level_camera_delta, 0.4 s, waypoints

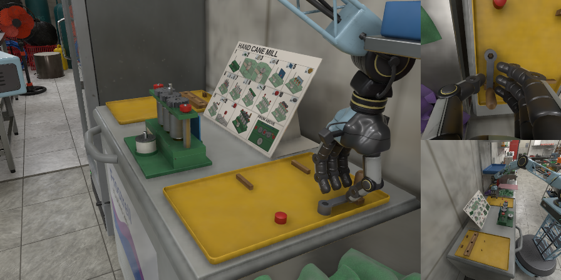R 279 372 620, -5 100 9, -42 -10 90, 20, tips 0 -23 176, 30 20 178, 0 21 178, -30 20 178. Base. Camera 1286, 0 39 92, 100 0 0

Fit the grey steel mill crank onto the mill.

R500521500500500499501t500500500i500500500m500500500r500501500 B500500500
